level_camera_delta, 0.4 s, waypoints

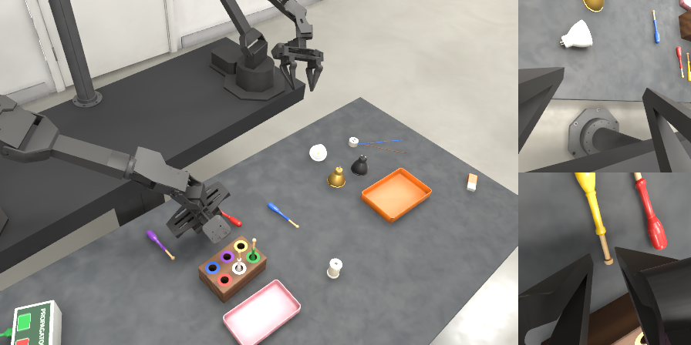R -69 819 612, 27 94 20, 74 -34 59, 20. L 161 687 1019, 8 72 -69, -83 -34 -45, 66. Camera 855, 4 72 70, 100 -6 0

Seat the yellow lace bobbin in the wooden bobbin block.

R508522503501501500493 L500500500500500500500
